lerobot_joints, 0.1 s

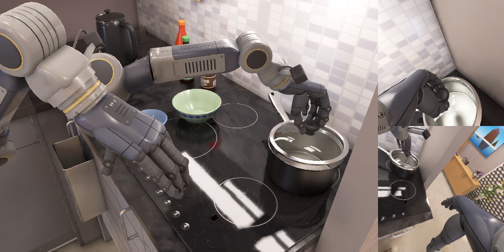R joints -62 73 42 88 -59 -98 -6, 521 16 249, 0 0 -100, 100 0 0, 96, tips 15 -12 123, 21 106 124, 4 106 125, -13 107 122, -28 104 102. L joints 2 84 49 18 -53 -49 24, 815 330 155, 25 -12 -96, -81 -57 -14, 32, tips 16 -22 124, 22 -69 126, 4 -69 126, -12 -62 121, -28 -64 109. Torso joints 625. Camera 663 -298 576, -18 79 -58, 98 20 -2
{"right_j1.pos": -61.9, "right_j2.pos": 73.4, "right_j3.pos": 41.6, "right_j4.pos": 88.3, "right_j5.pos": -59.3, "right_j6.pos": -98.2, "right_j7.pos": -5.8, "right_grip.pos": 100, "right_thumb_x.pos": 14.9, "right_thumb_y.pos": -12.0, "right_thumb_z.pos": 123.1, "right_index_x.pos": 21.1, "right_index_y.pos": 105.6, "right_index_z.pos": 124.2, "right_middle_x.pos": 3.9, "right_middle_y.pos": 106.3, "right_middle_z.pos": 125.3, "right_ring_x.pos": -12.6, "right_ring_y.pos": 106.7, "right_ring_z.pos": 121.6, "right_little_x.pos": -28.2, "right_little_y.pos": 104.3, "right_little_z.pos": 102.2, "left_j1.pos": 2.1, "left_j2.pos": 83.9, "left_j3.pos": 49.2, "left_j4.pos": 18.0, "left_j5.pos": -52.7, "left_j6.pos": -48.8, "left_j7.pos": 24.1, "left_grip.pos": 33, "left_thumb_x.pos": 15.7, "left_thumb_y.pos": -22.4, "left_thumb_z.pos": 124.2, "left_index_x.pos": 21.7, "left_index_y.pos": -69.3, "left_index_z.pos": 125.7, "left_middle_x.pos": 3.6, "left_middle_y.pos": -68.6, "left_middle_z.pos": 125.8, "left_ring_x.pos": -12.1, "left_ring_y.pos": -62.3, "left_ring_z.pos": 121.4, "left_little_x.pos": -27.8, "left_little_y.pos": -63.9, "left_little_z.pos": 109.3, "t1.pos": 625.0}

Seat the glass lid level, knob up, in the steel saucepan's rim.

{"right_j1.pos": -61.9, "right_j2.pos": 73.3, "right_j3.pos": 41.6, "right_j4.pos": 88.3, "right_j5.pos": -59.3, "right_j6.pos": -98.2, "right_j7.pos": -5.8, "right_grip.pos": 100, "right_thumb_x.pos": 14.9, "right_thumb_y.pos": -12.0, "right_thumb_z.pos": 123.1, "right_index_x.pos": 21.1, "right_index_y.pos": 105.6, "right_index_z.pos": 124.3, "right_middle_x.pos": 3.9, "right_middle_y.pos": 106.3, "right_middle_z.pos": 125.3, "right_ring_x.pos": -12.6, "right_ring_y.pos": 106.7, "right_ring_z.pos": 121.6, "right_little_x.pos": -28.2, "right_little_y.pos": 104.3, "right_little_z.pos": 102.2, "left_j1.pos": 2.1, "left_j2.pos": 83.9, "left_j3.pos": 49.3, "left_j4.pos": 18.3, "left_j5.pos": -52.7, "left_j6.pos": -48.9, "left_j7.pos": 23.8, "left_grip.pos": 17, "left_thumb_x.pos": 17.8, "left_thumb_y.pos": -49.8, "left_thumb_z.pos": 116.1, "left_index_x.pos": 20.6, "left_index_y.pos": -51.8, "left_index_z.pos": 120.7, "left_middle_x.pos": 4.3, "left_middle_y.pos": -58.1, "left_middle_z.pos": 122.4, "left_ring_x.pos": -12.1, "left_ring_y.pos": -62.2, "left_ring_z.pos": 121.4, "left_little_x.pos": -27.7, "left_little_y.pos": -64.5, "left_little_z.pos": 109.3, "t1.pos": 625.1}
